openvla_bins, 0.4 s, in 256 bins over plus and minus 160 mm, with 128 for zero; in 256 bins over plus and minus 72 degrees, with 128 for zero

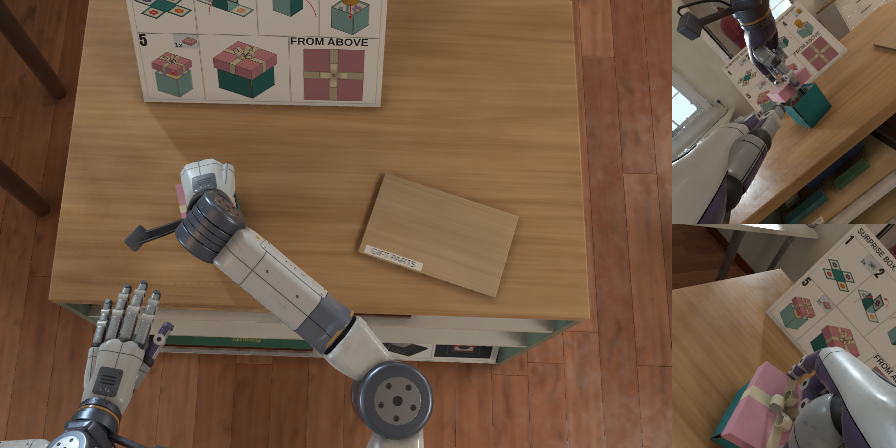R -203 -32 1246, 0 29 96, -25 -93 28, 55, tips 15 -2 124, 15 93 125, 6 44 66, -10 41 59, -21 40 54. L -294 197 1219, 6 -9 99, -16 98 10, 29, tips 56 -104 74, 27 -143 97, 5 -153 101, -17 -145 97, -40 -121 87. Base. Camera 2023, 1 -28 -96

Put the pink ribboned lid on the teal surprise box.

126 136 134 146 137 125 108 128 128 128 128 128 128 128 128 128 128 128 128 128 128 128 128 128 128 128 128 128 78 128 128 128 128 128 128 128 128 128 128 128 128 128 128 128 128 128 128
